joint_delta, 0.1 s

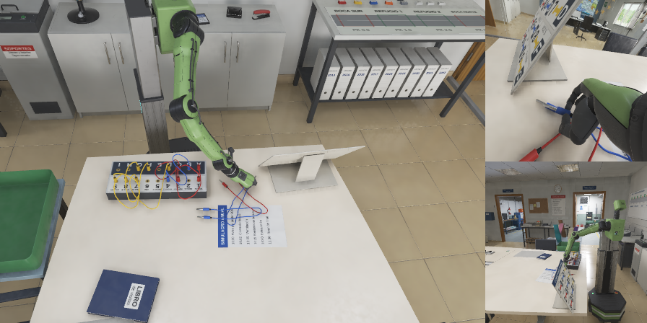R joints -47 62 68 8 106, 227 -600 31, 18 24 -95, 75 -67 -3, 1, tips 18 36 106, 20 58 108, 6 45 63, -10 44 56. Torso joints 768. Base. Camera -199 -1463 1358, 26 58 -77, 94 -32 8

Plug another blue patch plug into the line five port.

R494527519380475499t501514492i501486491m500500500 B500500500
